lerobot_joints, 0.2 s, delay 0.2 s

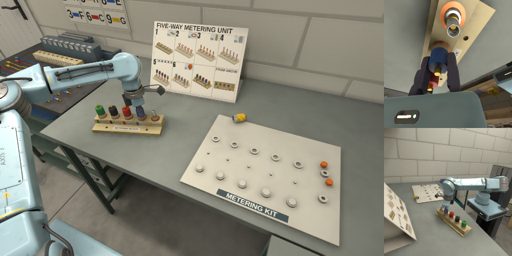R joints -57 65 -82 93 36 97 157, 588 147 75, 1 0 -100, -63 -78 0, 28. Torso joints 446. Base. Camera 118 -313 599, 63 33 -70, 42 -91 -5
{"j1.pos": -56.8, "j2.pos": 65.4, "j3.pos": -81.5, "j4.pos": 92.8, "j5.pos": 36.2, "j6.pos": 96.9, "j7.pos": 157.3, "grip.pos": 39, "t1.pos": 445.8, "forward.pos": 0.0, "left.pos": 0.0, "turn_left.pos": 0.0}

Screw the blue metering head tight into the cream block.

{"j1.pos": -56.6, "j2.pos": 65.6, "j3.pos": -81.5, "j4.pos": 92.6, "j5.pos": 36.4, "j6.pos": 97.2, "j7.pos": 157.8, "grip.pos": 60, "t1.pos": 445.7, "forward.pos": 0.0, "left.pos": 0.1, "turn_left.pos": 0.0}
